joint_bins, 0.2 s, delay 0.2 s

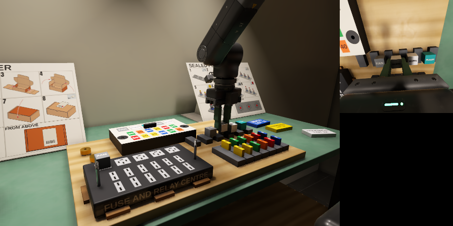R joints -1 44 94 0 42 2, 532 -59 68, 0 0 -100, -2 -100 0, 27. Torso joints 466. Camera 71 415 270, 83 -50 -25, -51 -86 0

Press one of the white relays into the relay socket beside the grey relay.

112 121 131 128 132 144 0 128
